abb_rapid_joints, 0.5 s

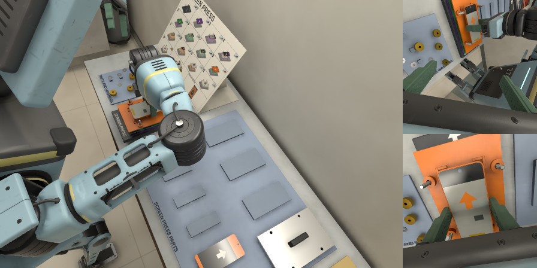R joints 128 7 -99 92 -82 82 91, 467 36 912, 0 0 -100, -14 -99 0, 66. L joints 127 58 -85 85 142 -95 -4, 485 263 1069, -30 -69 -66, -50 -48 72, 110. Torso joints 378. Base. Camera 219 -501 1631, 39 39 -83, 81 -58 10
T_ROB_R: MoveAbsJ [128.0,7.2,-98.5,91.5,-81.5,82.3,91.2], vmax, fine, tool0;
T_ROB_R: g_MoveTo 65.8;
T_ROB_L: MoveAbsJ [127.3,58.1,-84.9,85.3,142.0,-95.0,-3.7], vmax, fine, tool0;
T_ROB_L: g_MoveTo 110.0;
Set_torso [378.2];
Set_base [0.0,0.0,0.0];

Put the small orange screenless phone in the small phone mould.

T_ROB_R: MoveAbsJ [127.1,7.2,-99.2,91.6,-82.5,81.5,91.3], vmax, fine, tool0;
T_ROB_R: g_MoveTo 62.8;
Set_base [-0.2,0.0,0.0];
